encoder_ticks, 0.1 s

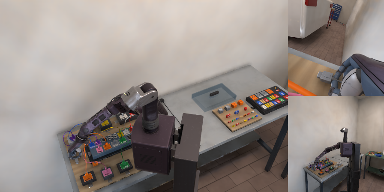R joints 61 37 -94 69 102 -24 -8, 548 -101 21, -16 30 -94, 87 49 1, 0, tips 14 31 90, 16 44 91, 5 37 55, -8 34 49, -18 33 44. Torso joints 771. Base. Camera -145 697 1311, 22 -72 -65, -97 -25 -6
2737,2471,984,2837,3207,1772,1962,0,14,31,90,16,44,91,5,37,55,-8,34,49,-18,33,44,771,0,0,2048

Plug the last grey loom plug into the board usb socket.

2847,2516,882,2963,3063,1790,2169,0,16,42,84,18,34,86,5,38,53,-8,35,48,-18,34,43,770,0,0,2048
